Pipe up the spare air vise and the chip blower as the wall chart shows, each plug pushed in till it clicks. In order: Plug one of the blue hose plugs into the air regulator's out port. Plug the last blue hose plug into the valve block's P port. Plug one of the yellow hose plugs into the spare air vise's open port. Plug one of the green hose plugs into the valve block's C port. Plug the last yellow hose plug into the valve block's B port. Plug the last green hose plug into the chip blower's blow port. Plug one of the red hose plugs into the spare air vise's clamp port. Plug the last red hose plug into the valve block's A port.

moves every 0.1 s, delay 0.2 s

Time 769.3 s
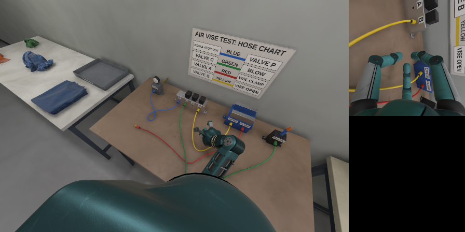C553 R539657345507554584582449525023t500480652i517510653m483510652e512648255

R440503506501482498500
R440503507501481498500
R440502507501481498500
R440502506501481498500
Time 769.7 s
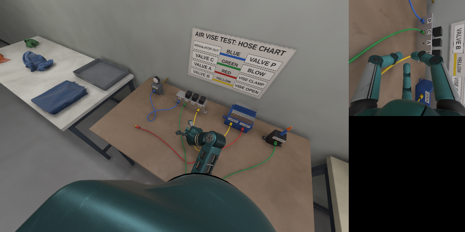C553 R513659348487553584571446545023t500480652i517510653m483510652e507649255

R440502506501480498500
R440502506501479498500
R440502506501478498500
R440503507501477499500
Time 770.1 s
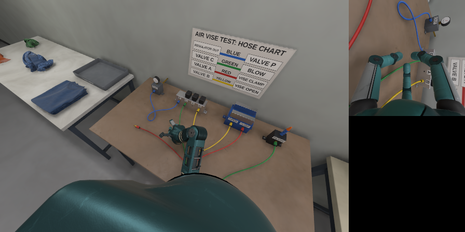C553 R487660350467553578554443562023t500480652i517510653m483510652e504648259

R441507506501477499500
R443511505500477499500
R451516504500478499500
R462518503500481499500
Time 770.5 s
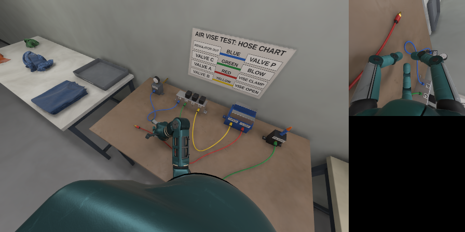C553 R461662352444553564531441575023t500480652i517510653m483510652e499645269

R475516501500487500500
R486512501500493500500
R494506500
hold
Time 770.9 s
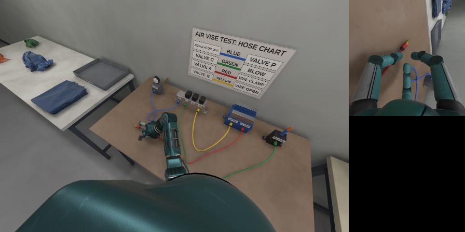C553 R446669353431553549512441580023t500480652i517510653m483510652e496643275

R500500500
hold
R500500501499500500500
R498500502497499501500
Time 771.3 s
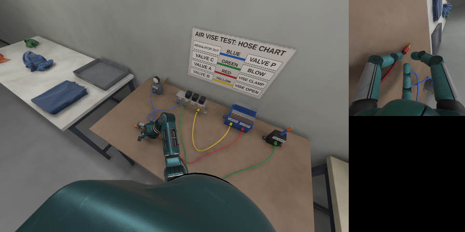C553 R445670353431553549511441580023t500480652i517510653m483510652e496643276

R496500503494498503500
R493501506491498504500
R491503507489497505500t500502500i498499500m502499500
R491508507490497505500t500502499i496498498m504498498
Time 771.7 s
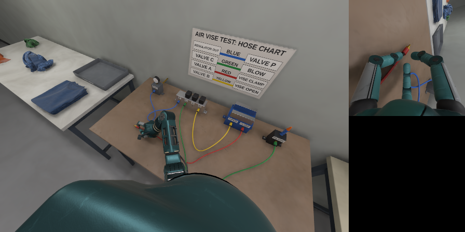C553 R443670355428555543511448585023t500480652i517510653m483510652e495640280

R493513505492498504500t500501500i498499500m502499500
R495513503t500504500i496498500m504498500
R498509501t500503501
Rt500503501i496498501m503498501
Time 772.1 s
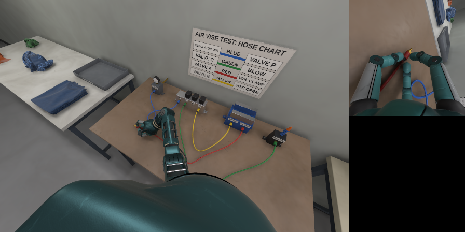C553 R439674357424555534511458590017t500483652i514508652m485508652e495636287

Rt500503501i496498500m503498501
R500504500t500499500i499499499m501500500
Rt500502498i496497497m504498497
Rt500505498i494497497m506497497
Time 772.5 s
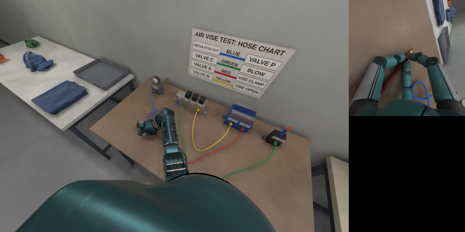C553 R439675357423554535511458590008t500487652i510506652m489506653e494636288

Rt500505499
hold
R502500500500502500500
R503496501500504501500
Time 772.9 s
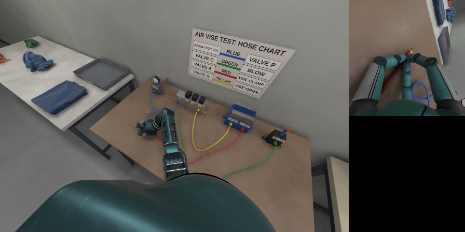C553 R439675357423554535511458590005t500488652i507504651m490506652e494636288

R506490503501507504500
R510483504503510506500t500503499i499500500m504497498
R515479505504514506500
R519479508505517506500
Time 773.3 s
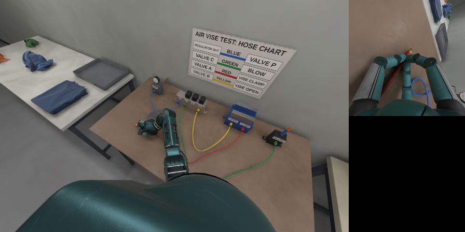C553 R442671358425550543521457588004t500488652i506503650m489506653e497639283

R522484511505519506500
R523489513504520505500
R525493514503520503500
R526495514503520502500
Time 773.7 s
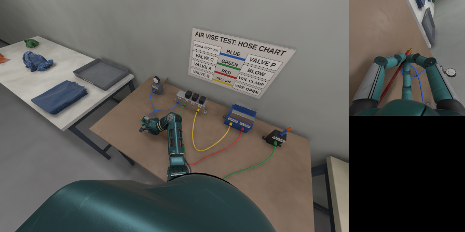C553 R451664363436541564547455576005t500488653i506504651m489506653e499643274

R528497513503521502500
R530498512502521502500
R533498510502521501500
R535498509501521500500
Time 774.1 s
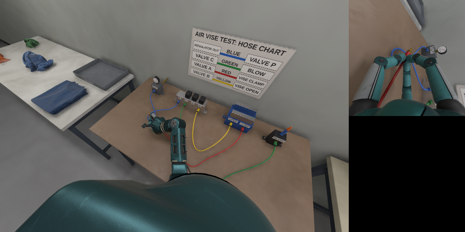C553 R463662369457537582568454557005t500488653i506504651m489506653e501646267

R537498508501522500500
R538499508501521500500
R538500506501521500500
R539499505500521499500
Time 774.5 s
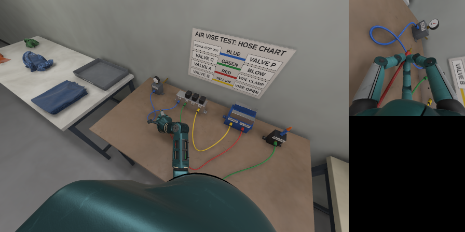C553 R479661373483536592582454533005t500488653i506504651m489506653e502648262

R541497502499521500500
R543495501499521500500
R541498502498522500500
R537501506497521500500
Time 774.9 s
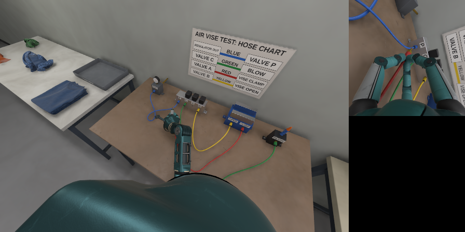C553 R498660374511537592588454508005t500488653i506504651m489506653e502648259

R531506512495520501500t500504498i499499499m506497497
R526510516493519502500i498499499
R520510515493516503500t500505498m506496497
R515507512493512503500
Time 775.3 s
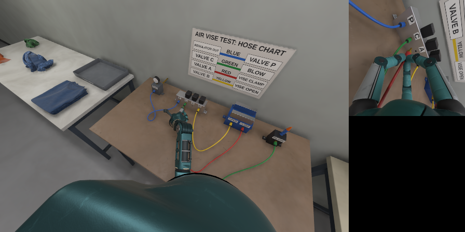C553 R512663378537543582588455485004t500488652i506503650m489506653e503647265

R510504508495508503500t500504498m505497497
R507503505497505502500i499500500m505497498
R504502502498502501500
hold
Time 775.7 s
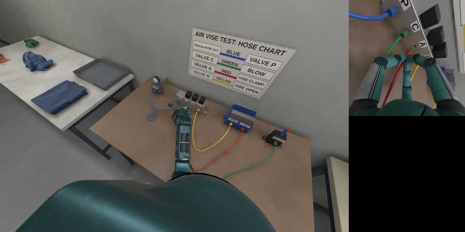C553 R517665382545551573587457477004t500488652i505503650m489506653e503645271

hold
hold
R502497505500505500500
R505495509500509500500
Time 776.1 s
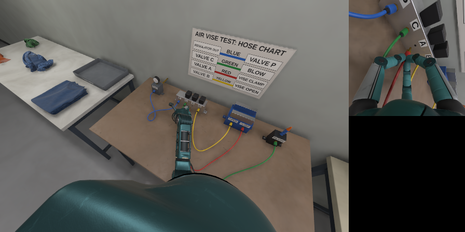C553 R518665382545552573587457477004t500488652i505503651m489506653e503644272

R505496510500507500500
R504499507500503500500
R504501505
R505502504
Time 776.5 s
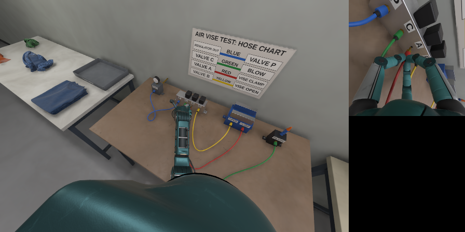C553 R520664385551552568585457469004t500488652i505503651m489506653e503643276

R505501504500499500500
R504499505500497500500
R505499507500496500500
R506500509500496500500
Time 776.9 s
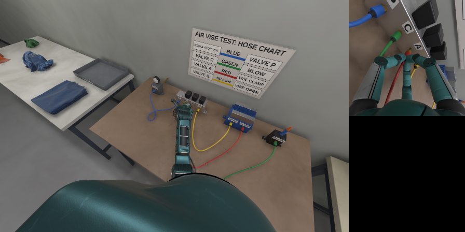C553 R521665387550552569585457471004t500488652i505503650m489506653e503642278

R507501510m506497496
R507500510501498500500t500505498i499499499m507496496
R507499511501499500500
R508499512
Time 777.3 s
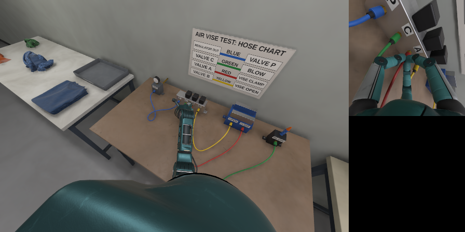C553 R523665390547552571587457475003t500489652i505503650m489506652e505641280

R507500510
hold
R506499509
hold
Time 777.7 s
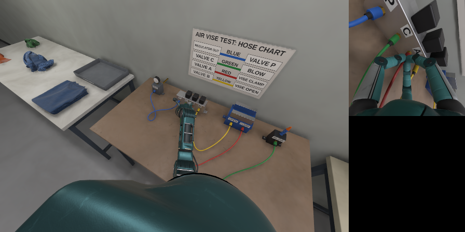C553 R524665391546553571587457475003t500489652i505503650m489506652e506640282

R505499508
R502499503
R499499498
R499499497t500501499i502501501m503498498
R499498497t500499500i505503502m501500499
R497494495t500492500i512507502m493504500
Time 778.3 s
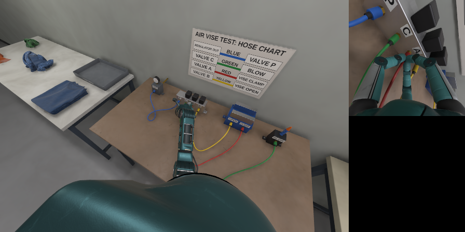C553 R523665389547552571587457475003t500488652i505503650m489506652e505641279

R494488491t500486500i516509502m487508501
R489479483499501501500t500485500i515509501m486508501
R485472475497503501500
R481469468496504502500t500496500
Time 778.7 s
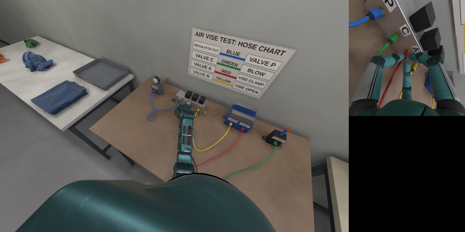C553 R521661387547552572587457474025t500478652i517510652m482510652e504642277

R478470464496505503500
R476473462496506503500
R477475462495506503500
R479479465495506504500
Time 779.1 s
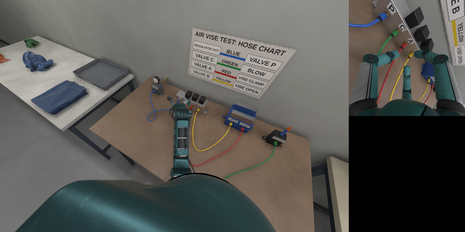C553 R513649373549557566587459472041t500471652i524514652m475514653e500644273

R481483470495506503500
R486488478496504502500
R492492487498502501500
R497496494499501501500
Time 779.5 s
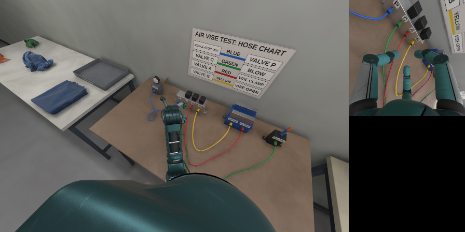C553 R504641359551563559586461468041t500471652i525514652m475514653e496644273

hold
hold
hold
hold
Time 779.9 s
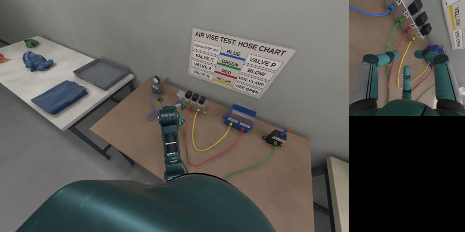C553 R503639356551564557586461467041t500471652i525514652m475514653e496644273

hold
hold
hold
hold
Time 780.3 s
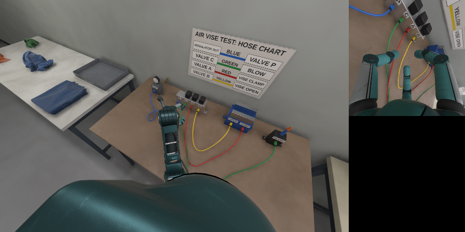C553 R503639357551564557586461467041t500471652i525514652m475514653e496644273

hold
hold
hold
hold
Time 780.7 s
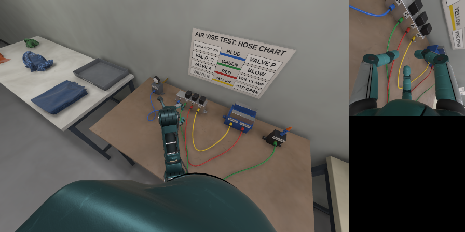C553 R503639357551564557586461467041t500471652i525514652m475514653e496644273

done
